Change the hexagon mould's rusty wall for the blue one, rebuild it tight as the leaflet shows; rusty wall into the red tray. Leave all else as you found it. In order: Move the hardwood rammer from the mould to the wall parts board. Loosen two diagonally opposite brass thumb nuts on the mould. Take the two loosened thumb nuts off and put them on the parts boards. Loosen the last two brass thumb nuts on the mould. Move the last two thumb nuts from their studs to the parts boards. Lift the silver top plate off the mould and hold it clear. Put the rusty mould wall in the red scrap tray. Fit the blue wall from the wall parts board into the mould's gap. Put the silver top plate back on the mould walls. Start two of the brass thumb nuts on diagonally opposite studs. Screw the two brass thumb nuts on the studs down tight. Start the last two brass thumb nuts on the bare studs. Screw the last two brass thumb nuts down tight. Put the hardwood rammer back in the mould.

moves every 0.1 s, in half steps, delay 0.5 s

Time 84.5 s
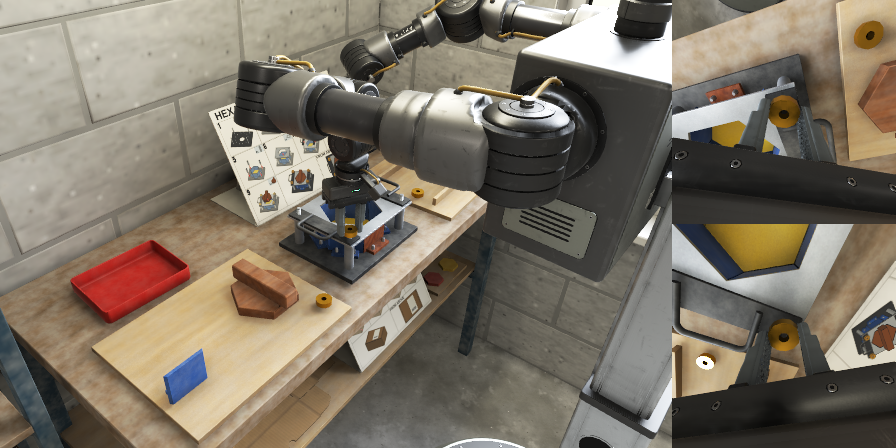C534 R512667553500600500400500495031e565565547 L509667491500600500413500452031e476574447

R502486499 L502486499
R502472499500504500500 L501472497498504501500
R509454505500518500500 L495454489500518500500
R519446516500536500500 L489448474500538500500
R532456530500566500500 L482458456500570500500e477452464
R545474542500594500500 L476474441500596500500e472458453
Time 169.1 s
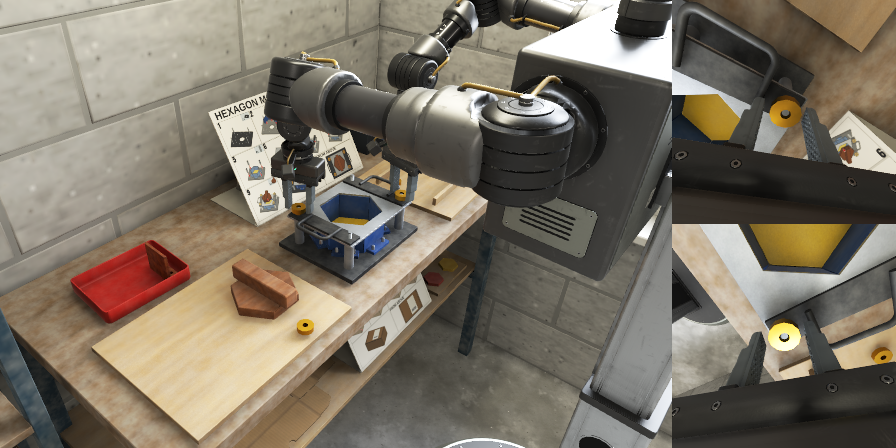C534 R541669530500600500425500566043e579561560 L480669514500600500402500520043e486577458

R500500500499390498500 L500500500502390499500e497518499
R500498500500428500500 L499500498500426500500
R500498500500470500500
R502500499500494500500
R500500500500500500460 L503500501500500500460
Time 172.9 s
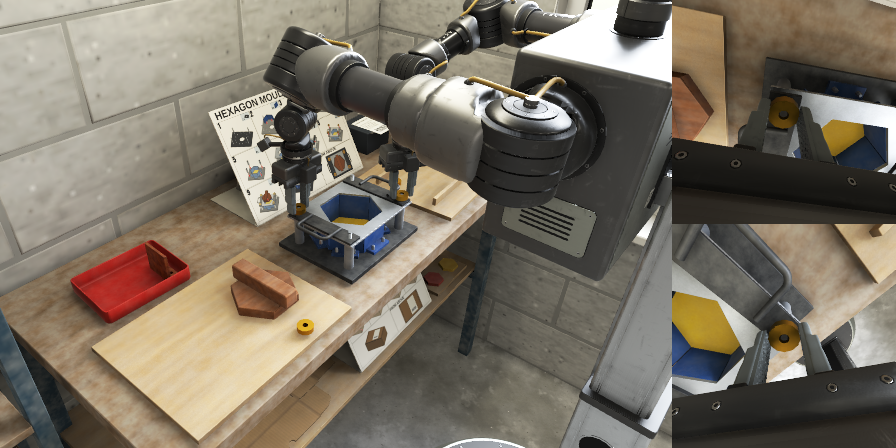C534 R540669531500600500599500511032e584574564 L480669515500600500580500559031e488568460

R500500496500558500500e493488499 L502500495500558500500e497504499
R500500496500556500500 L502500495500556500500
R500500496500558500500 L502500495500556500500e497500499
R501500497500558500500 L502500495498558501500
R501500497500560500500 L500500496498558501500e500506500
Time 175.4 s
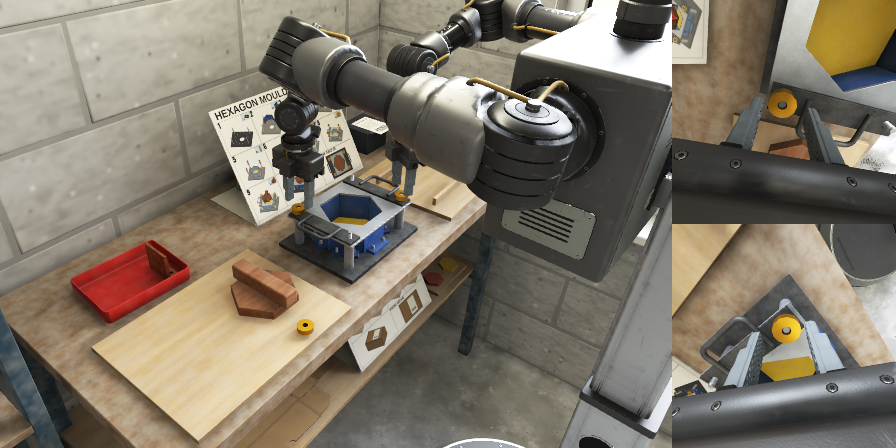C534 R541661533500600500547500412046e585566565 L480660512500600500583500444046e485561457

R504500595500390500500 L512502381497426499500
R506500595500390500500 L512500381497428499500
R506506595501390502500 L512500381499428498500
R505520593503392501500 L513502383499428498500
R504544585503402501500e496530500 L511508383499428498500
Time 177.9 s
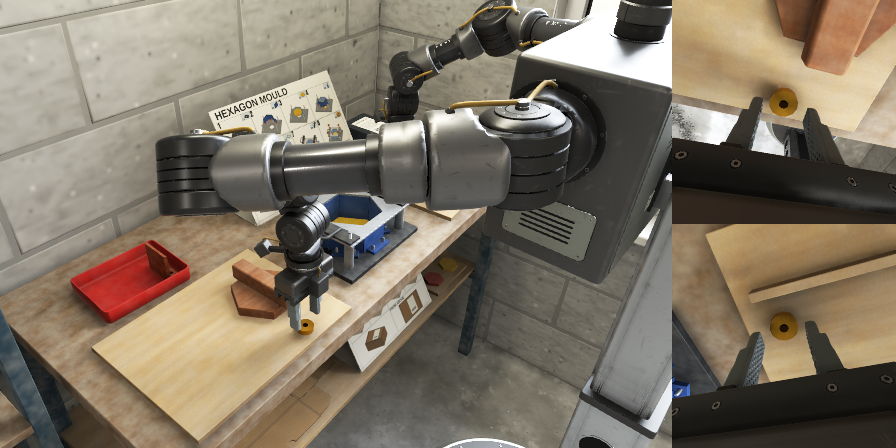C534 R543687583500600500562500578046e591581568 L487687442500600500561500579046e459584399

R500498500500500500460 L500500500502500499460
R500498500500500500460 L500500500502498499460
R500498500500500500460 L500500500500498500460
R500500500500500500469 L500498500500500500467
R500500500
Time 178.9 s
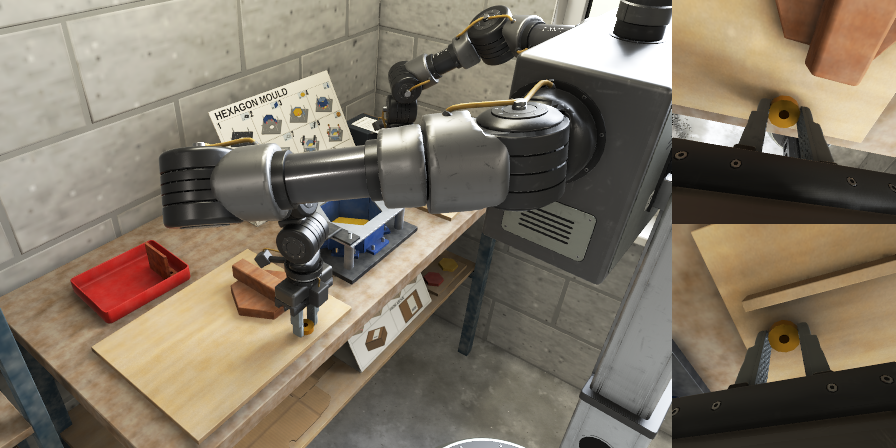C534 R543690583501600500562499578031e590584567 L487690442500600500561500579031e459586399

R502484499 L502482499
R502462499 L502460499
R500428500 L500428500e492446497
R499404498500498500500 L500402500500498500500e491426495
R497388497500494500500 L502384506498492501500e492414501
R492386490500482500500 L507384512497480499500
R477398475500452500500 L516398534497448499500
R458412461499420498500 L525416557500416500500
R447444450499398498500 L531446571500394500500e515460580
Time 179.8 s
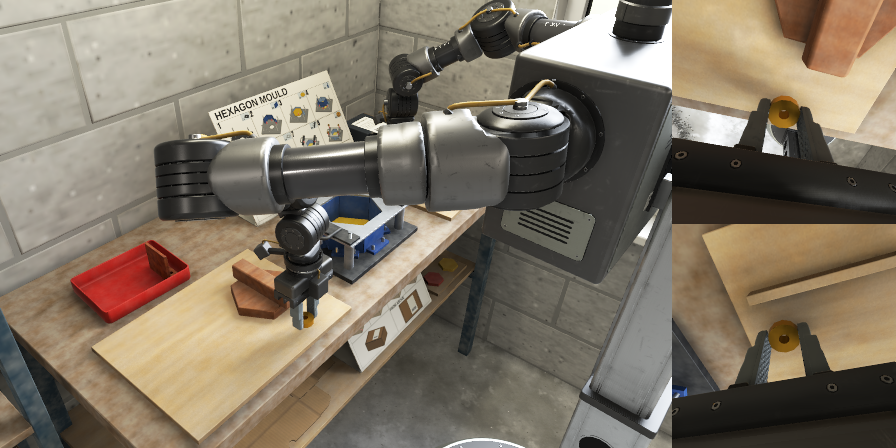C534 R543681583500600501562499578031e593575570 L487681442500600501561499579031e458577398

R441468446499390498500e449468465 L533470575500386500500e522462590
R441488444500386500500e448486463 L534488579499382498500e525470593
R441496446500386500500e448500463 L535496576499384498500e526486585
R443498445498386501500e447500459 L536498578500384500500e526500580
R442500444500388500500e448504458 L535500576500384500500e528510575
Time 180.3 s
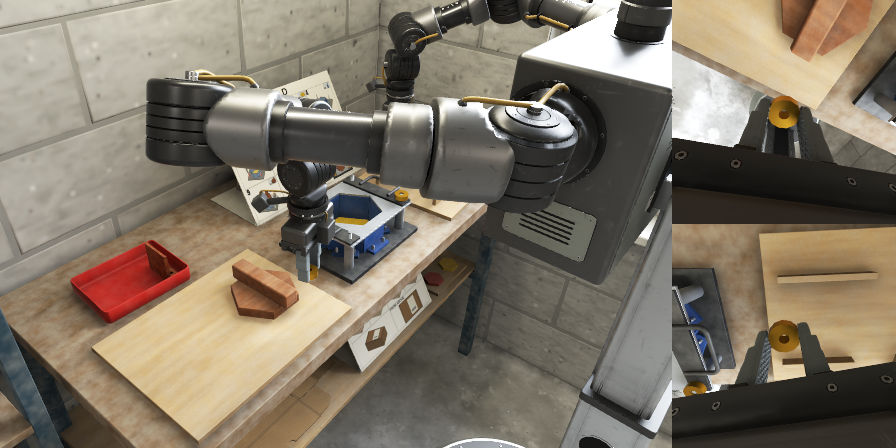C534 R537657578500600501528499596031e590557568 L491656450500600501524499597031e459562407

R442502444500388500500 L535500574500382500500e531512571
R443504445500390500500 L535500576502380499500e538496573
R455506458500412500500 L535500574501384502500e540492572
R468508470501436502500 L533502575501388502500e541502568
R485506484501466502500 L529506560500408500500e531516550
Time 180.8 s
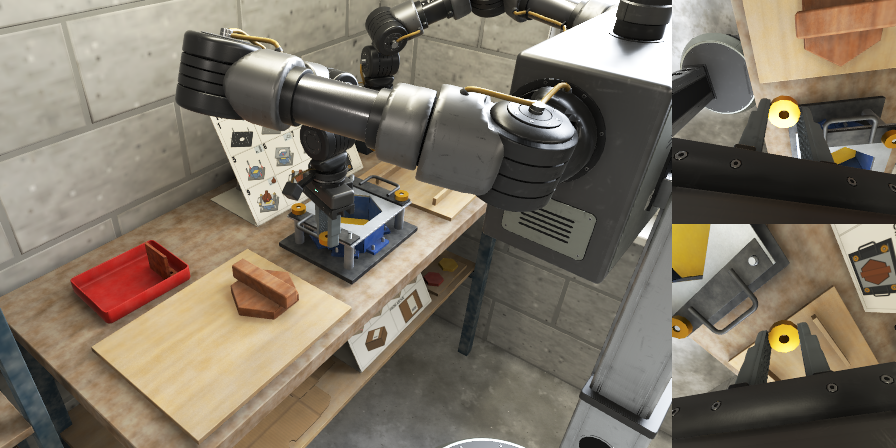C534 R523654564500600500437500578031e577556558 L499654469500600500433500574031e465559428

R496502495500486500500 L522508543502432499500
L512504523502464499500
R499498498
L499500498500498500500
hold
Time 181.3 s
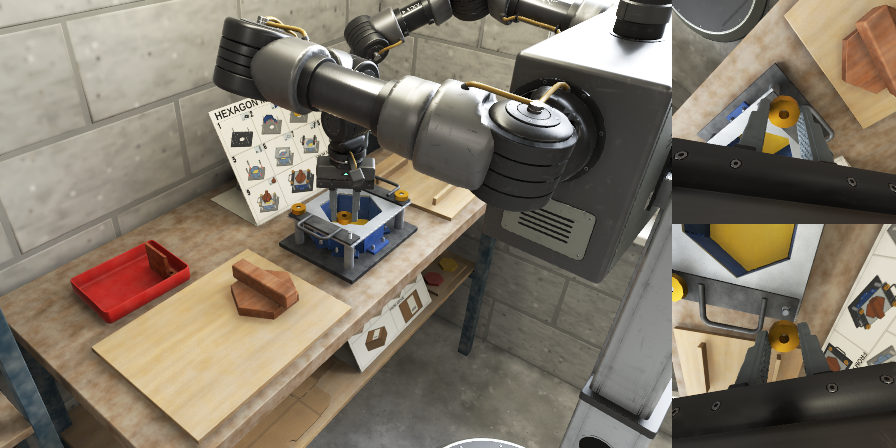C534 R512656554500600500401500514031e568555548 L507654487500600500401500485031e475560445

hold
R502512499500484500500 L500518500500488500500
R502526499500466500500 L500538500500476500500
R501538497500450500500 L497548499500470500500
R497540499500446500500 L497544499500472500500
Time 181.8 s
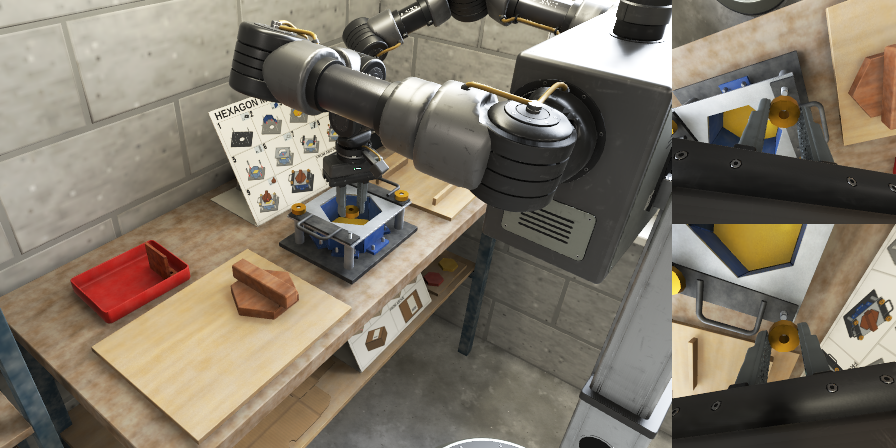C534 R511656553500600500401500511031e567555548 L509655491500600500407500463031e476562447

R500534500500458500500 L497534499501482502500
R500524500500476500500 L502524499
R502516499500490500500 L503516501
R502514499 L503518501
R500514500 L503520501499500498500
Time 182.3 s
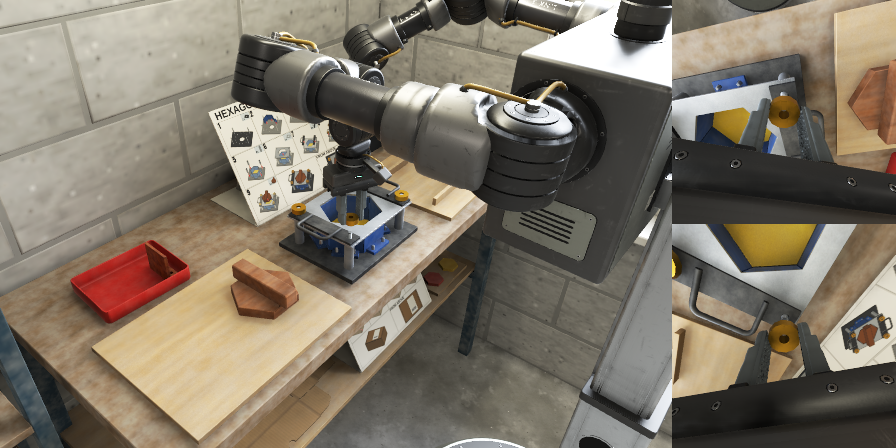C534 R512661553500600500401500487031e566558546 L509662491500600500413500450031e476569447

R500518500
hold
R500506500
hold
hold
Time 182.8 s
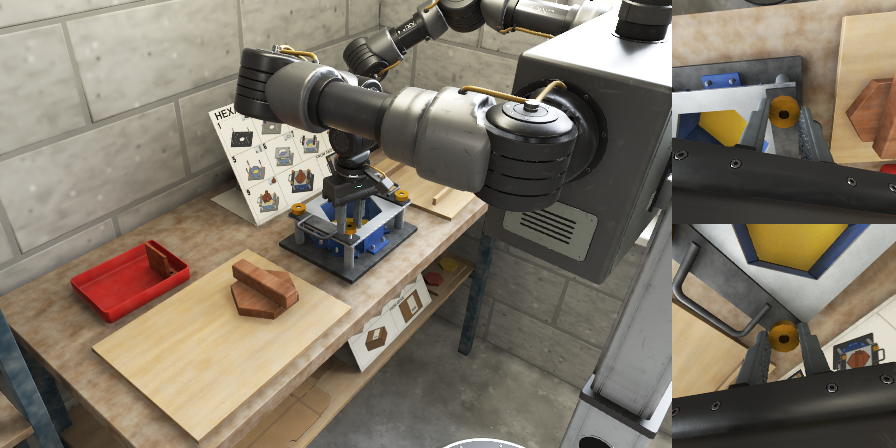C534 R512666553499600501404500471031e565561546 L508665491499600501417499445031e476571447

L502508499
L502496499
L503482501
Re501502502 L503470501e500472500
L502464499
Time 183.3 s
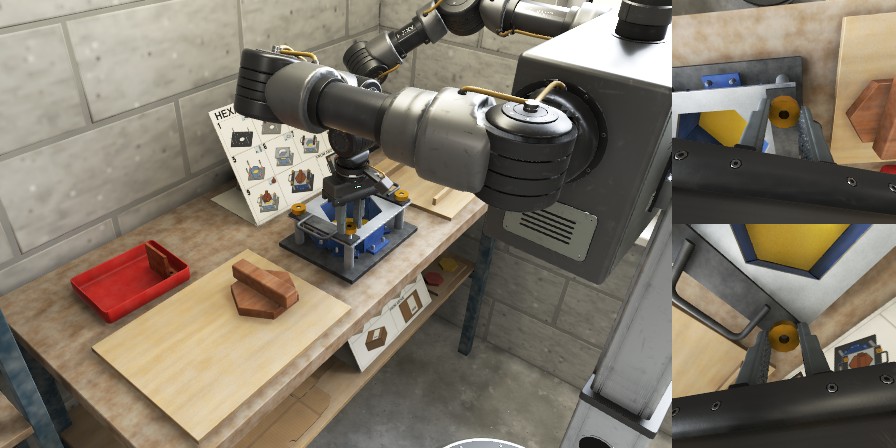C534 R512668553500600501404500471031e564562545 L508665491499600500417499445031e476571447

L500464500
L500466500
L500470500
L500482500
L500492500
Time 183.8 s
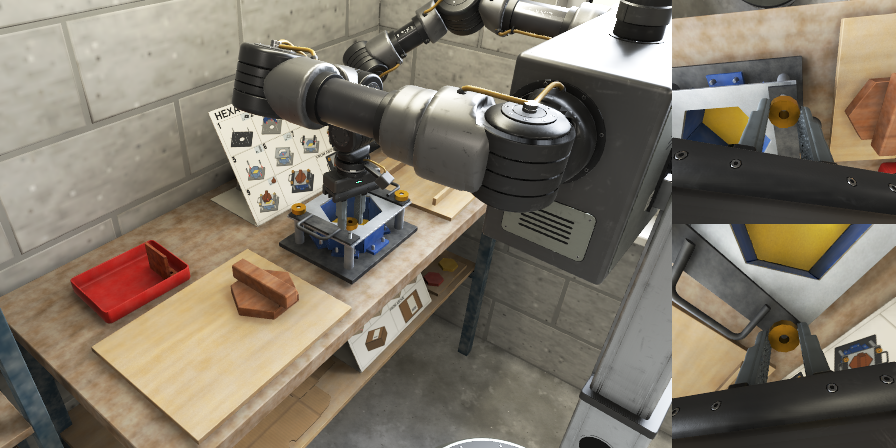C534 R512668553500600500404500471031e565562546 L509661491500600500417500445031e476567447

hold
hold
L498520501
L499538503
L501548502
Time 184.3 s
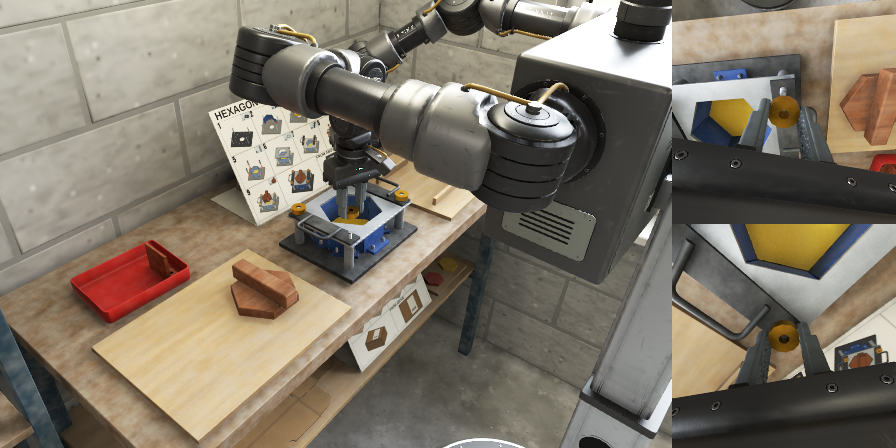C534 R512668553500600500404500471031e565562546 L509655491500600500417500445031e476563446

L501542502
L500534500
L500524500
L500518500
L500516500
L500510500
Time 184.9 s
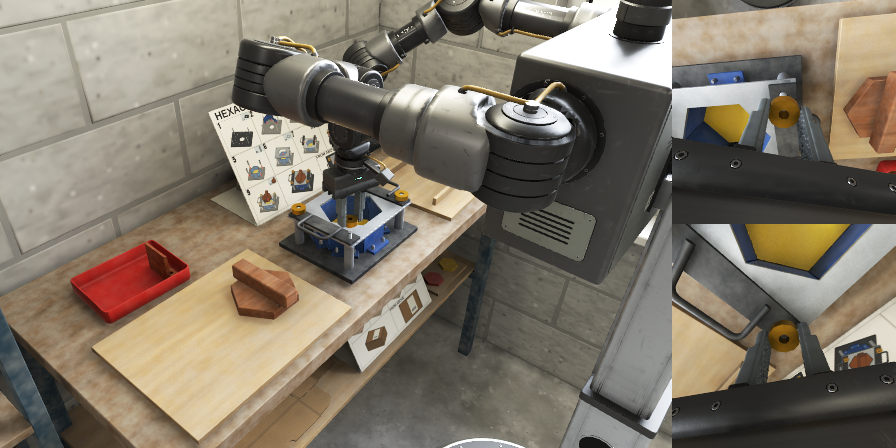C534 R512668553500600500404500471031e565562546 L509663491500600500417500445031e476569447

L500504500
hold
hold
R499504498498544501500 L500502500500542500500e503486503
R499504498498588501500 L500502500500586500500
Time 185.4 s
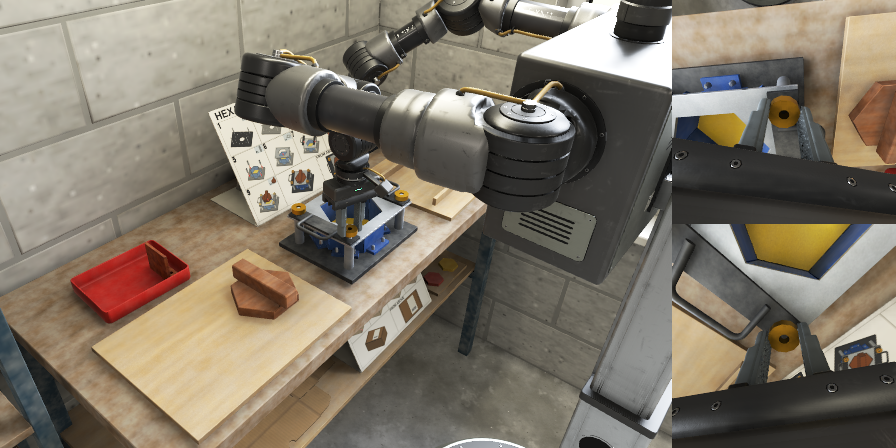C534 R512668553500600500404500471031e565562546 L509668491500600500417500445031e476573448

R499504498498614501500e513538516 L500502500500614500500
R499504498498616501500 L500502500500616500500
R501504497498618501500 L500502500500618500500e506472509
R501504497498618501500 L500502500500616500500
R501504497498618501500 L500502500500616500500
R501504497498618501500 L500502500500616500500e511478511
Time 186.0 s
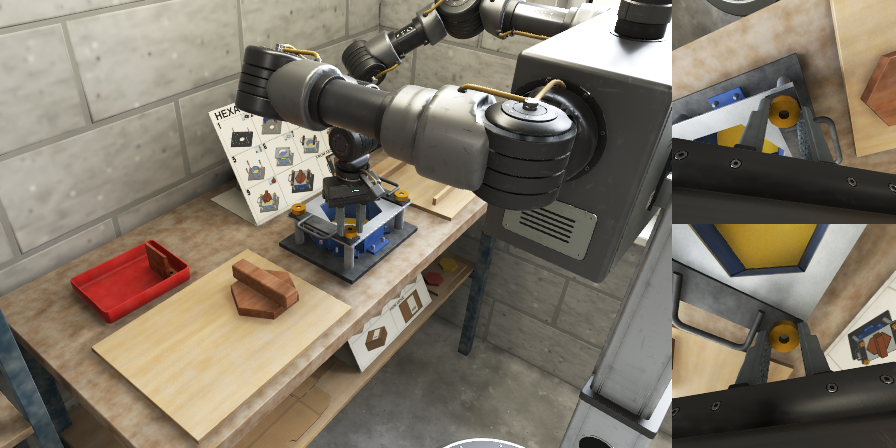C534 R512668553500600501401500516031e565565547 L509668491500600500401500487031e477570449

R501504497499618503500 L500502500500616500500
R501504497499616503500 L500502500500616500500
R501504497498618501500 L500502500500616500500e513476512
R503504497498618501500e502510504 L500502500500618500500
R503504497498618501500e498498501 L500502500500616500500e508492503
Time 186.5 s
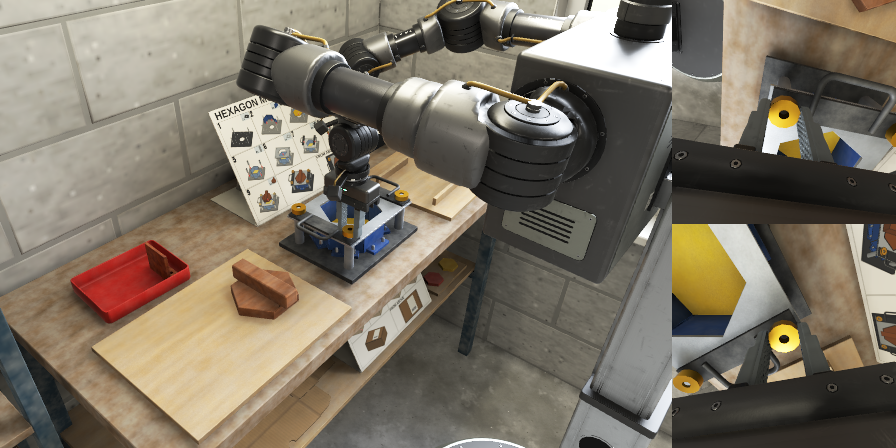C534 R511668553500600500460500592031e567573549 L509668491500600500435500576031e479563451

R503504497498616501500 L500502500500616500500
R503504497498618501500e501504502 L500502500500616500500e501504497
R502504495498618501500e500502500 L500502500500616500500e502502499
R502504495498616501500e498500501 L500502500500616500500
R502504495498616501500e500504500 L500502500500616500500e502504499
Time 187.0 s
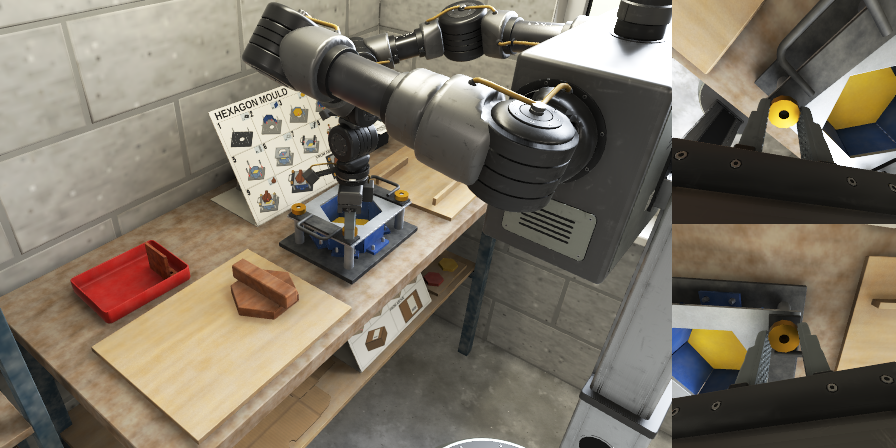C534 R511668554500600501554500584031e568576550 L509668491500600500528500596031e482558453

R500504496498618501500e500502500 L500502500500616500500
R500504496498618501500 L500502500500614500500e497510499
R500504496498618501500e503504501 L500502500500618500500
R500504496499616503500e503500503 L500502500500616500500e501504497
R500504496499616503500e500496504 L500502500500616500500e502502499
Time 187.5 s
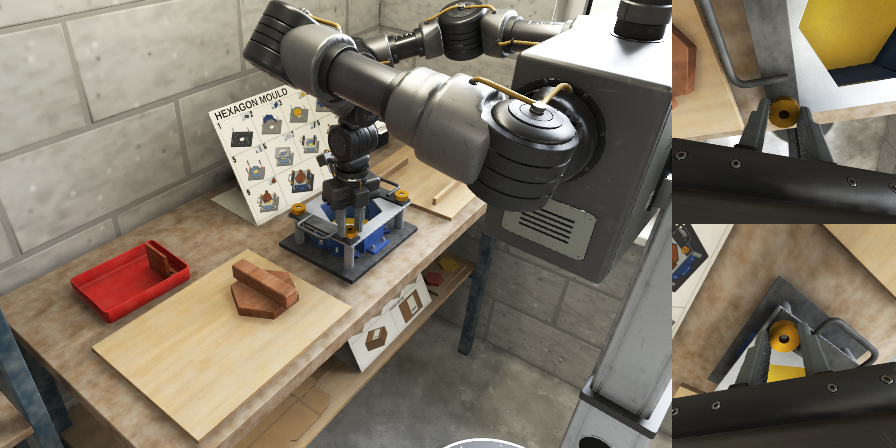C534 R512668554500600501600500501031e568576550 L509668491500600500596500529031e482558453

R500504496501618502500 L500502500500616500500e497510499
R500504496500618500500e500504500 L500502500500616500500
R498504496500618500500e500504500 L500502500500618500500e500500504
R498504496500618500500e502502499 L500502500500618500500e498506501
R498504496500618500500e504504498 L500502500500616500500
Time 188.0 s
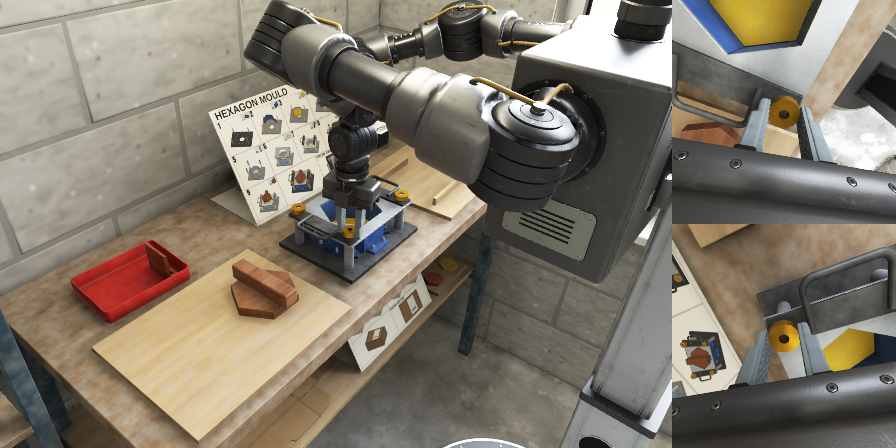C534 R512668554500600500557500418031e568576550 L509668491500600500578500437031e482558453

R499504498501618502500 L500502500500616500500
R499504498501612502512 L500504500500610500512
R499504498500572500500 L500502500500572500500
R499504498500532500500
hold
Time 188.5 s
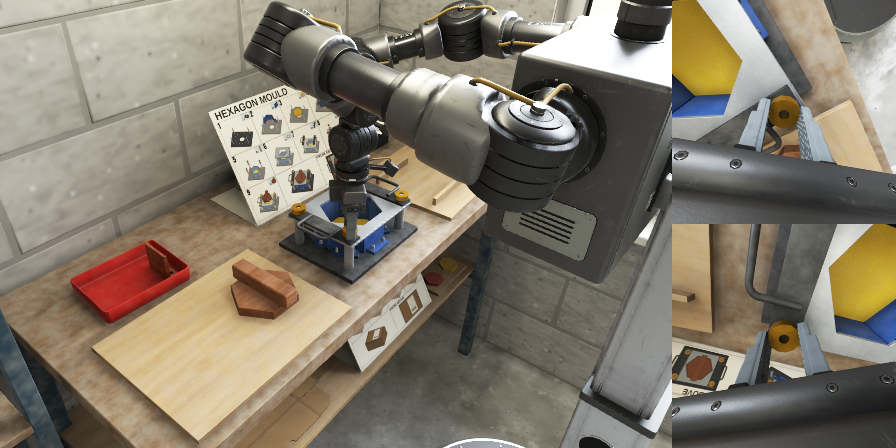C534 R512668553501600500462500407031e568577549 L509668491500600500491500400031e482558453

R500498500500494500500 L499500498500492500500
R500498500500456500500e500484500 L500500500500456500500
R500498500500416500500 L500500500500416500500
R500500500500390500500 L500500500500390500500
R500498500500384500500 L499498498500384500500
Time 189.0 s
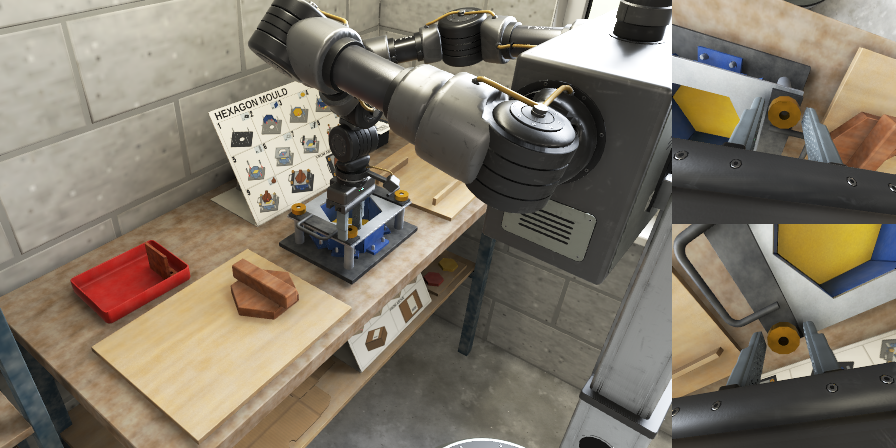C534 R512669553501600500421500439043e568580550 L509668491500600500442500419043e484555455

R500498500500382500500 L500500500500384500500
R500498500500384500500e491470495 L500500500500384500500
R500500500500384500500 L500500500501384502500
R500498500500384500500 L502500499501384502500
R502500499500384500500 L502500499500384500500e493520492
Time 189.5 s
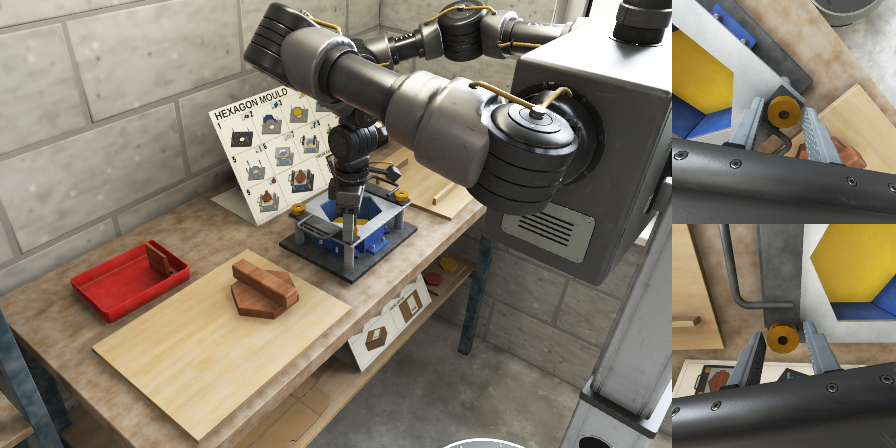C534 R512669553500600500475500403043e568576550 L509668491500600500505500400043e481560453

R500498500500384500500e497488499 L500498500500384500500
R500500500500384500500e501502502 L500500500500384500500
R500500500500386500500 L500502500500384500500
R500498500500386500500e499498503 L500500500500384500500
R500498500500384500500e502498499 L500500500500384500500
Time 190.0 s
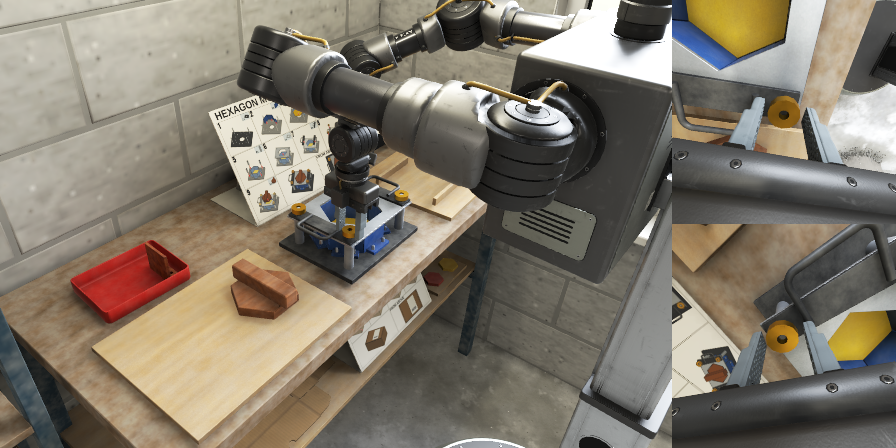C534 R512668553500600500567500426043e566569548 L509668491500600500586500449043e478566450

R500500500500384500500e501504502 L500498500500384500500
R500500500500384500500e500502500 L500498500500384500500
R500500500500384500500e498500501 L500500500498384501500e501504502
R500500500500386500500e501498502 L502500499498386501500e506498504
R500498500500384500500e501498502 L500498500500386500500e503498501
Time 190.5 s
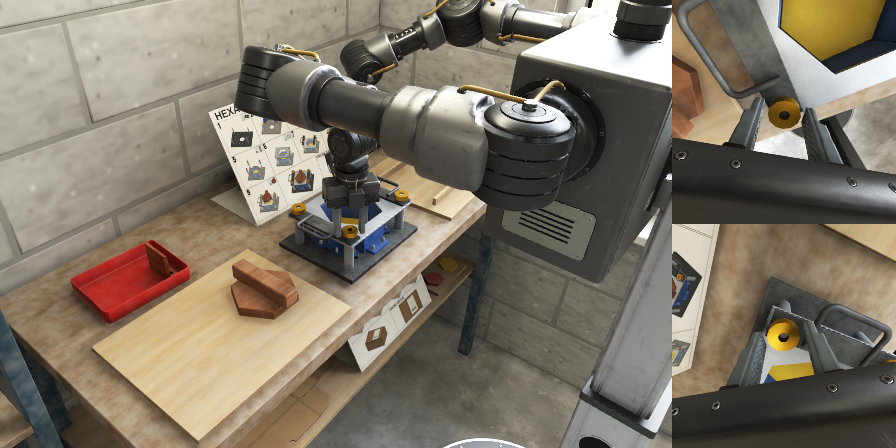C534 R512668553500600500599500515043e566569548 L509668491500600500590500544043e476572448

R502498499500384500500e499496503 L502500499500384500500e500498500
R500498500500384500500e499502503 L500500500500384500500
R500500500500384500500e501500502 L500500500500384500500e503500501
R500500500500382500500e501500502 L500500500500382500500e503496503
R500500500500382500500e498500501 L500498500500382500500
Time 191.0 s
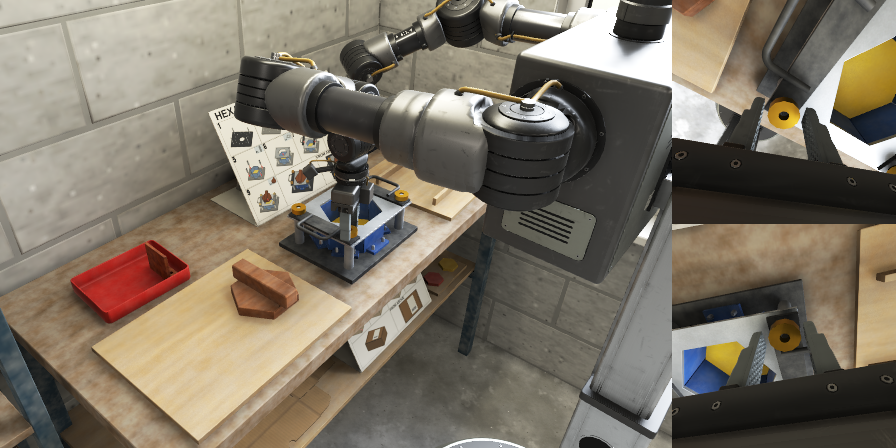C534 R512668553500600500542500591043e566568548 L509668491500600500514500599043e476574447

R500498500500384500500e499498503 L502498499500384500500e503498503
R502500499500386500500e500498500 L502498499500384500500e501496502
R500498500500384500500 L500500500500384500500
R500500500500384500500 L500500500500384500500e499512498
R500500500500384500500 L499500498500384500500e501500502
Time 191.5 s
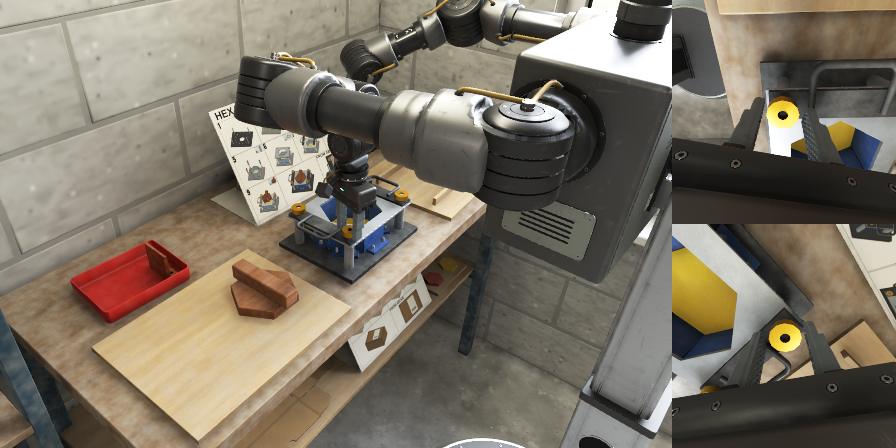C534 R512668553500600500447500585043e566568548 L509668491500600500425500566043e476573447

R501500497500390500500 L500498500500390500500
R502498499500428500500 L500498500500428500500
hold
R500498500500494500500
R500500500500500500460 L500500500500500500460
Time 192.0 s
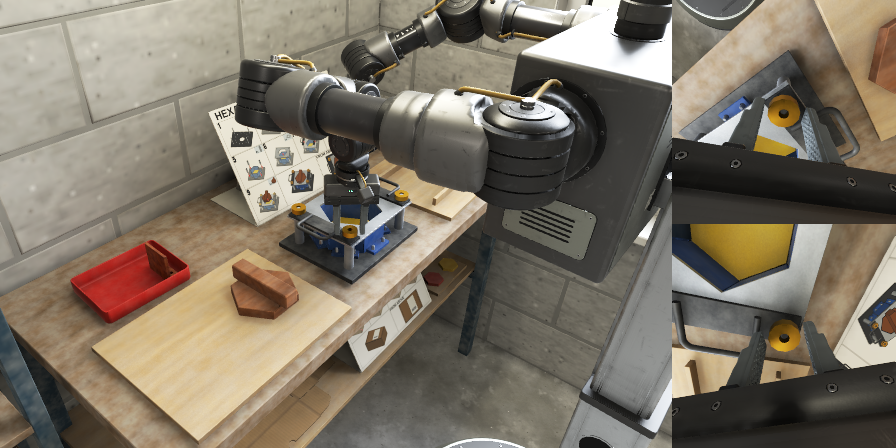C534 R512668553500600500400500503043e565565547 L509668491500600500404500473043e476574447

R500500500500500500460 L500500500500500500460
R500500500500500500460 L502500499500500500460
R500500500500502500490
R500500500500502500490
R500500500500500500490
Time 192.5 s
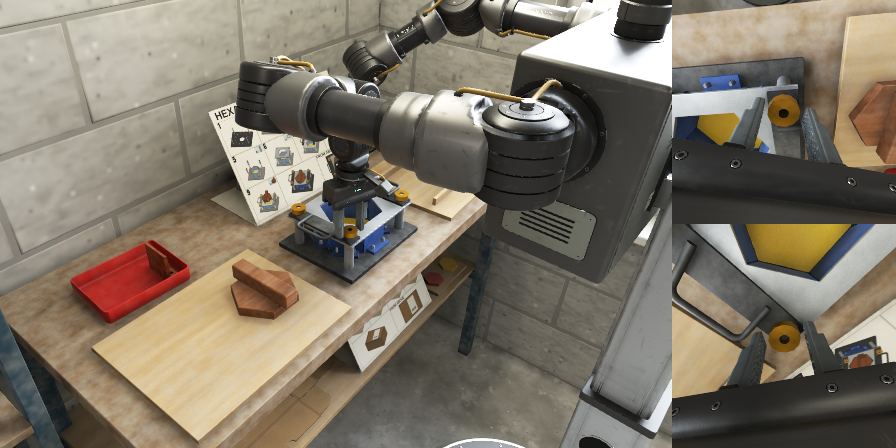C534 R512668553500600500404500471042e565562546 L509668491500600500417500445040e476575447

hold
hold
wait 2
R500500500500544500500 L499500498500544500500e502486504
R500500500500588500500 L499500498500588500500
R500500500500614500500 L499500498500614500500
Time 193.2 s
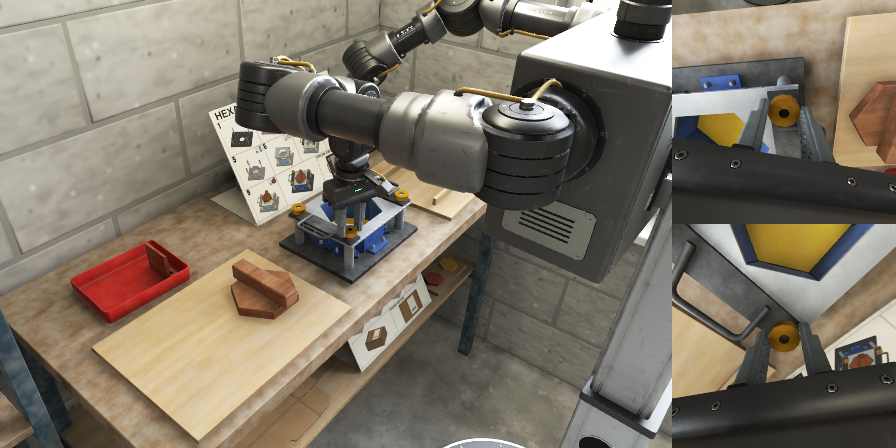C534 R512668553500600500404500471033e565562546 L509668491500600500417500444033e476575447

R500500500500614500500 L499500498500616500500e505474507
R500500500500616500500 L499500498500618500500
R502500499500616500500 L499500498500618500500
R502500499500616500500 L499500498500618500500
R502500499500616500500 L499500498500616500500e508470510
R504500498500616500500 L497500499500616500500
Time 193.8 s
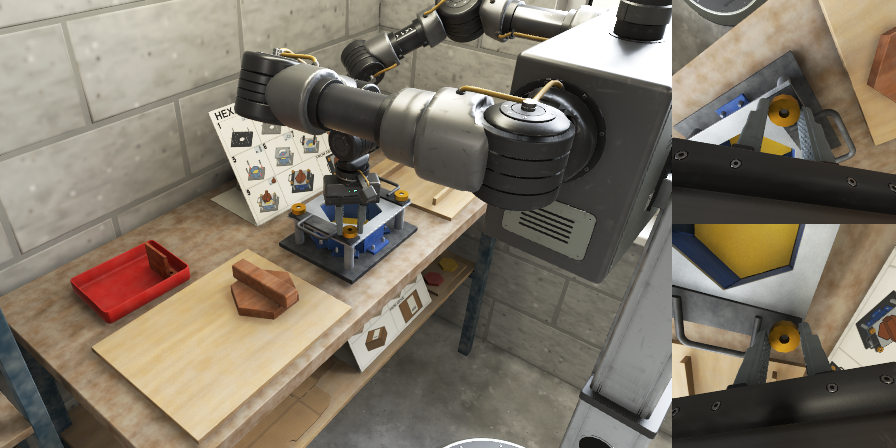C534 R511668553500600500407500536033e566567548 L509668491500600500400500507033e477571448

R504500498500616500500 L497500499500616500500
R504500498500616500500 L497500499499616503500
R503500497500616500500e503514503 L497500499501616502500e514474514
R505500496500614500500e499502503 L497500499501616502500
R505500496499616498500e497496497 L497500499501616502500
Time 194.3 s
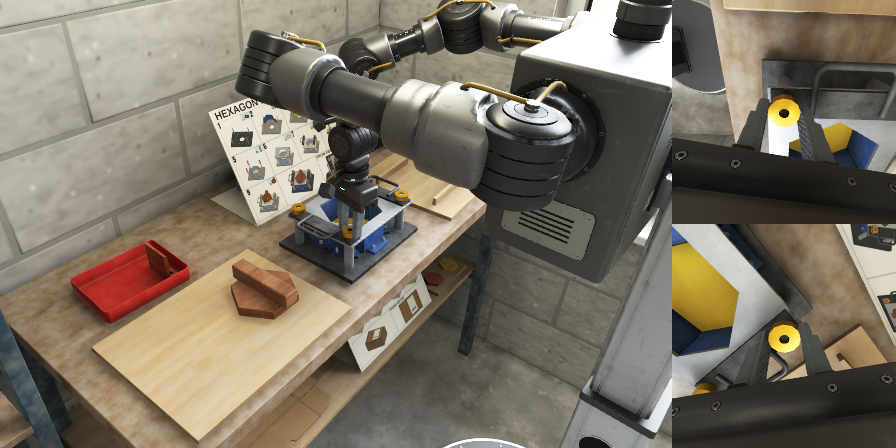C534 R511668553500600500479500598033e568574549 L509668491501600500451500587033e478564450

R504500494497616499500e499498498 L498500501501616502500e509488507
R504500494497616499500e499500498 L498500501501616502500e503498501
R502500495497614499500e501500497 L498500501500616500500
R502500495498616501500e497502499 L498500501500618500500e501500497
R501500493498616501500e503502501 L498500501501618502500
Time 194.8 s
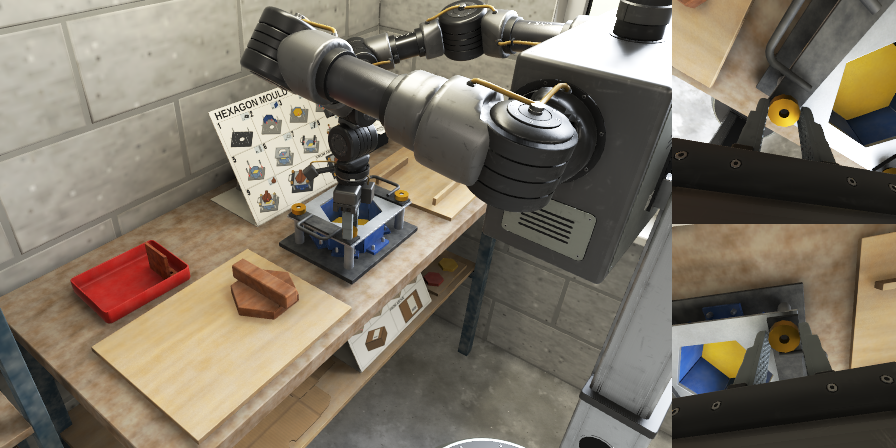C534 R511668554499600501570500572033e568576550 L509668491501600500546500589033e481558453

R501500493498616501500e498498501 L498500501502616499500e495508493
R500500494498616501500e500498500 L499500503502616499500
R500500494498616501500 L499500503502616499500e493508494
R500500494498616501500e501506502 L501500502502616499500
R498500494500616500500e499498498 L501500502502616499500e496504500
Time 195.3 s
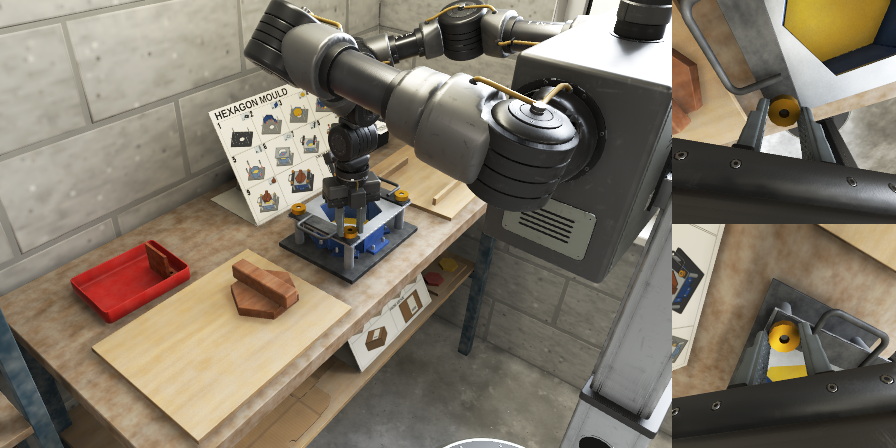C534 R512668554500600501598500481033e568576550 L509668491500600499599500511033e482557454

R498500494500616500500e499496498 L501500502500618500500e499502503
R498500496501616502500e501498502 L500500500500618500500
R498500496501616502500e501498502 L500500500500618500500e499502498
R497500497501616502500e500498500 L500500500500616500500
R497500497500614500500e501502497 L500500500499614498500
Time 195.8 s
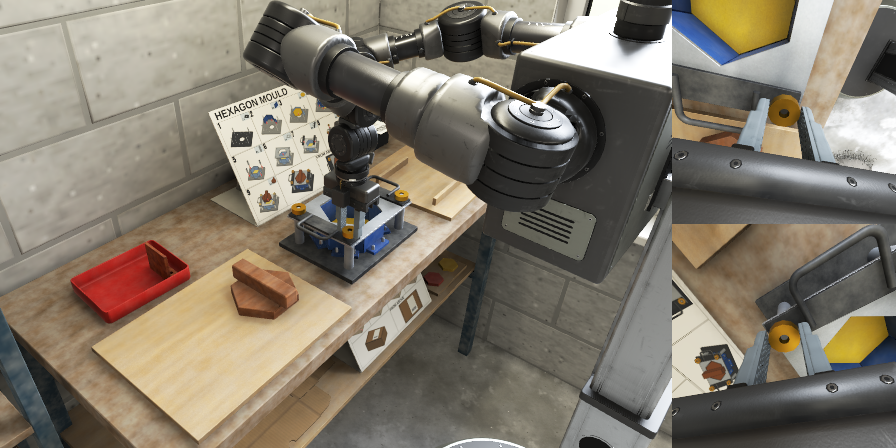C534 R512668554501600500538500408033e568577550 L509668491500600500564500423033e482558454

R497500499500608500510 L500500500500608500510
R497500499501572502500 L500500500500574500500
R497500499501532502500 L500500500500532500500
R500500500
R500500500500494500500 L499500498500492500500
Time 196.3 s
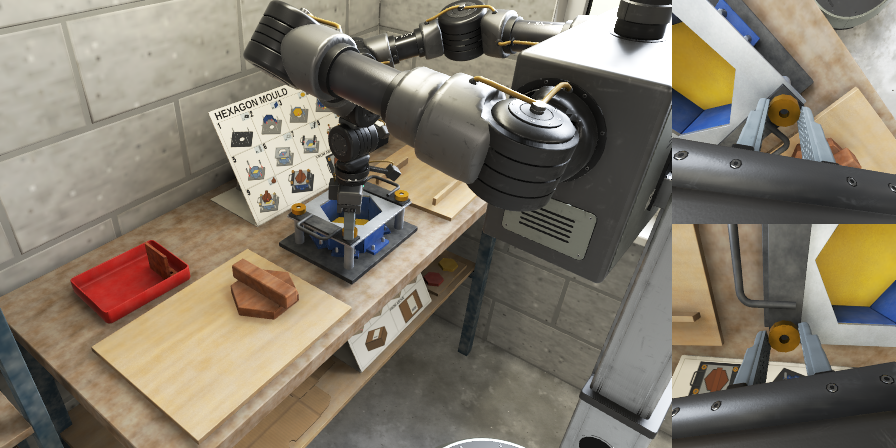C534 R512668553501600500444500417033e568577550 L509668491500600500471500404033e483557454

R500500500500456500500 L501500497500456500500
R500500500500414500500e497478497 L502500499500416500500
R500498500500390500500 L500500500500390500500
R502500499500384500500 L498500501500384500500
R500500500500386500500 L500500500500384500500
